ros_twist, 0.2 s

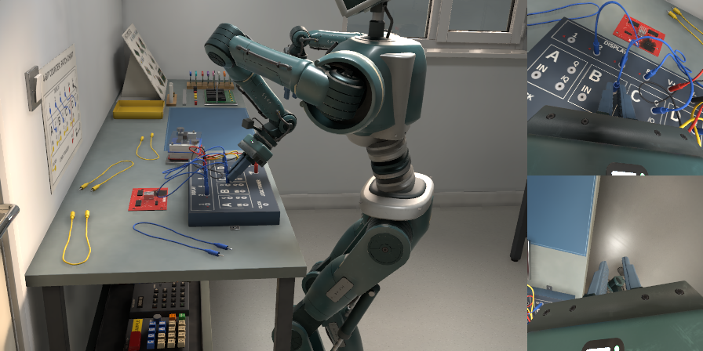R 387 -430 186, 13 -10 -99, -57 -82 1, 26. L 368 97 68, 51 50 -70, 70 -71 0, 9. Base. Camera -238 1402 628, 34 -87 -36, -93 -38 4

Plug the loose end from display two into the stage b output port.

right_twist: {linear: {x: 0.000, y: 0.000, z: 0.000}, angular: {x: 0.00, y: 0.00, z: 0.00}}
right_gripper: {position: 0.026}
left_twist: {linear: {x: -0.003, y: -0.004, z: -0.022}, angular: {x: 0.00, y: 0.00, z: 0.00}}
left_gripper: {position: 0.000}
cmd_vel: {linear: {x: 0.000, y: 0.000}, angular: {z: 0.00}}
